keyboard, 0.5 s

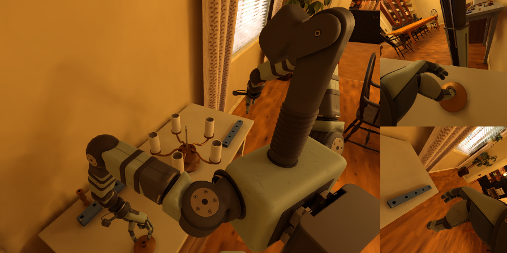R 290 550 891, 0 100 0, 28 0 96, 63, tips 12 1 105, 20 77 105, 5 77 105, -9 33 55. L -201 790 353, 13 84 -53, -97 0 -24, 35, tips 13 -16 104, 20 -63 105, 5 -63 105, -8 -34 56. Base. Camera 1642, -1 60 80, 100 2 0

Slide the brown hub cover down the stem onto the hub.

L> f38 w2 x1
